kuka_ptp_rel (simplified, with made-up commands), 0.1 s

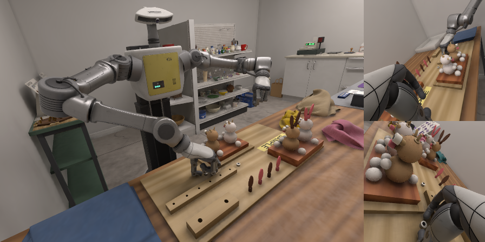R joints 67 60 -89 109 60 -27 23, 641 -144 16, 4 5 -100, 58 81 7, 12, tips 17 31 122, 18 71 124, 7 47 80, -11 43 71. L joints 20 76 -19 130 85 -50 8, 532 275 145, 1 -26 -97, -71 68 -18, 9, tips 17 -33 122, 18 -69 124, 7 -47 80, -11 -43 71. Torso joints 676. Base. Camera 1024 -452 441, -79 47 -39, 55 83 -9

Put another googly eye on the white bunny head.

R: GRIP(5.3)
R: SET_thumb({thumb_x 0.5, thumb_y 1.5, thumb_z 0.0})
R: SET_index({index_x 0.0, index_y -1.5, index_z 0.0})
L: GRIP(8.7)
